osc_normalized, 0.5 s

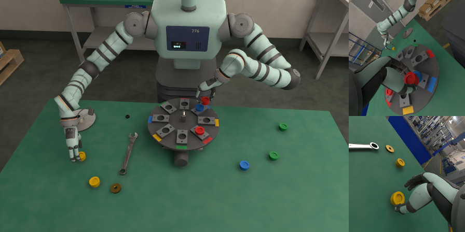R 585 -401 44, 0 0 -100, 98 18 0, 51, tips 12 7 104, 18 71 105, 3 71 105. L 357 87 149, -1 1 -100, -29 96 1, 29, tips 13 -17 105, 18 -59 105, 4 -58 105. Base. Camera 1142 18 822, -71 -6 -70, -7 100 -1

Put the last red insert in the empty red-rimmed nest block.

[0.000, -0.005, -0.002, 0.000, 0.000, 0.000, -0.27, 0.000, 0.000, 0.000, 0.000, 0.000, 0.000, 0.000, 0.000, 0.000, -0.140, -0.480, -0.123, 0.002, -0.001, -0.155, 0.66, 0.000, 0.000, 0.000, 0.000, 0.000, 0.000, 0.000, 0.000, 0.000, 0.000, 0.000, 0.000]
